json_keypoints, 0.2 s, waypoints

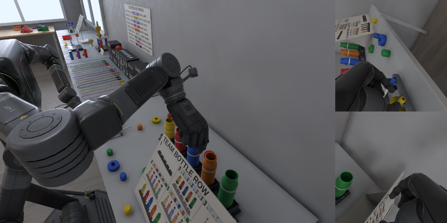R 451 -480 352, -3 -2 -100, 23 -97 1, 29, tips 15 16 125, 15 77 126, 7 43 74, -10 40 66, -22 39 60. L 243 154 64, 50 0 -87, 0 100 0, 9, tips 15 -30 124, 15 -63 125, 6 -44 74, -10 -40 66, -22 -39 60. Base. Camera 203 -801 732, 39 73 -56, 88 -48 -1
{"right": {"points": [454.6, -477.6, 472.1, 445.8, -455.8, 351.9, 457.2, -503.6, 352.4], "thumb": [14.9, 15.9, 124.6], "index": [15.0, 77.1, 125.9], "middle": [6.5, 43.1, 73.7], "ring": [-10.0, 40.4, 66.1], "little": [-21.7, 38.8, 59.8]}, "left": {"points": [183.0, 153.9, 168.0, 242.9, 168.4, 64.0, 243.0, 139.6, 64.1], "thumb": [14.7, -29.8, 124.4], "index": [15.2, -63.4, 125.2], "middle": [6.4, -43.7, 74.2], "ring": [-9.7, -40.5, 66.2], "little": [-21.6, -39.2, 59.7]}, "base": [0.0, 0.0, 0.000]}

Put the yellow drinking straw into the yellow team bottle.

{"right": {"points": [454.3, -478.3, 471.8, 446.6, -456.0, 351.7, 457.5, -503.8, 352.1], "thumb": [14.7, 15.6, 124.5], "index": [15.0, 76.9, 125.9], "middle": [6.5, 43.1, 73.8], "ring": [-10.0, 40.5, 66.6], "little": [-21.5, 38.8, 59.9]}, "left": {"points": [204.7, 151.8, 153.5, 264.0, 167.0, 49.3, 264.6, 138.1, 49.4], "thumb": [14.4, -29.7, 124.0], "index": [14.8, -64.3, 124.9], "middle": [6.3, -43.5, 74.6], "ring": [-9.7, -40.2, 66.7], "little": [-21.4, -39.0, 60.3]}, "base": [0.2, -0.2, 0.000]}
